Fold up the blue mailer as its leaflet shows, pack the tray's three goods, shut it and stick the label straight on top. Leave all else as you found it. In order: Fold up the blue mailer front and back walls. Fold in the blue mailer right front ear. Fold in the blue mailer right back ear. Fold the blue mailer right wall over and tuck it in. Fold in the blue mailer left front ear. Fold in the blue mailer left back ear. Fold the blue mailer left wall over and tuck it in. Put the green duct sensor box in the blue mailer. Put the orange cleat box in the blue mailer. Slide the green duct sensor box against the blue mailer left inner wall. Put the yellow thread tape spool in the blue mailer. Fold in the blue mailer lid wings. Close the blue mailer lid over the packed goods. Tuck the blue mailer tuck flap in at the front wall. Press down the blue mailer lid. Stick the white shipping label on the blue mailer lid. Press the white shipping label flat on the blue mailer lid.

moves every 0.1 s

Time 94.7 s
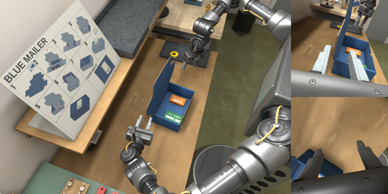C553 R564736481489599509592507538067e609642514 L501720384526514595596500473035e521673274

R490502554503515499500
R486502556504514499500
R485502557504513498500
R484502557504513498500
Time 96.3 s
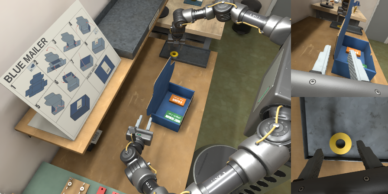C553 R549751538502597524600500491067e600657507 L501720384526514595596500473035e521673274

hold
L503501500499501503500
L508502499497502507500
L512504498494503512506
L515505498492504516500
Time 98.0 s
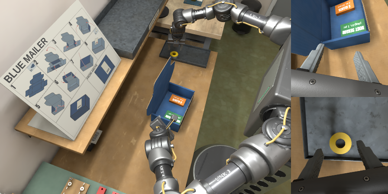C553 R549751538502597524600500491067e600657507 L522728382512569572563550441060e518658274

L512505507490510514500
L512506509490512514500e483491533
L512506512490513513504e481488539
Re500497500 L510506514490513511500e482488542
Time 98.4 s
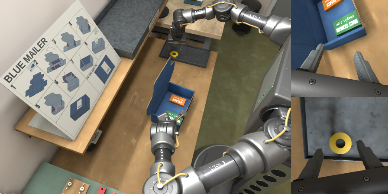C553 R549751538502597524600500491067e600657507 L527731385508580560543552426060e512654285

L509505516489514510500
L509505516489515510500
L509506516489515511500
L510506516489515511500
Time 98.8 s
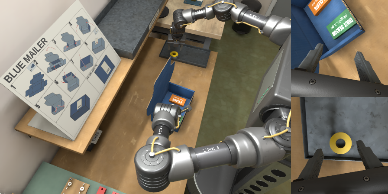C553 R549751538502597524600500491067e600656507 L530733391507588546520544413064e506650304

L509505517489515510504
L508505517489515510500
L508505517489515510500
L508505517489515511500
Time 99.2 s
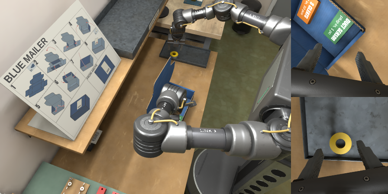C553 R549751538502597524600500491067e600656507 L534735398502595531496532405068e504645327

L509505516490514510506
L508505516490515511500
L508505516489515510500
L508504517489515510500e519489557
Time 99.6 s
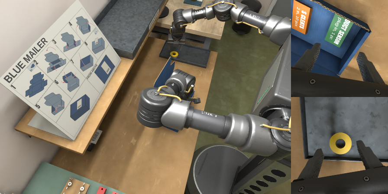C553 R549751538502597524600500491067e600656507 L536737404495598520475518405074e508642349

L507509515490513509500e519495550
L506519513492511508500e518505543
L504527508495507506500e512519529
L501530503e506524515
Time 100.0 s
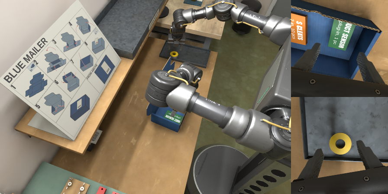C553 R549751539502597524600500491067e600656507 L539744410485599508458501409074e514643366

L500524500e502519506
L500513499500500500500e500511502
Le500503501
hold
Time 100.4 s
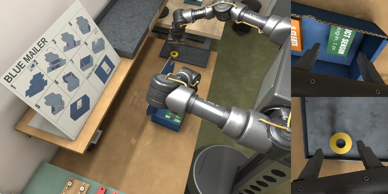C553 R549751538502597524600500491067e600656507 L539750410484598508457500410074e515648368

hold
hold
hold
L500509500
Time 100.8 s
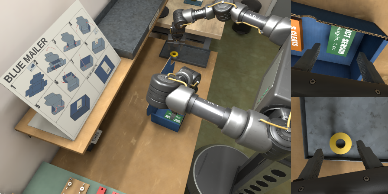C553 R549751538502597524600500491067e600656507 L539750410484598508457500410074e515648368

L500518500
L501526499
L500529499
R500500500 L500527499
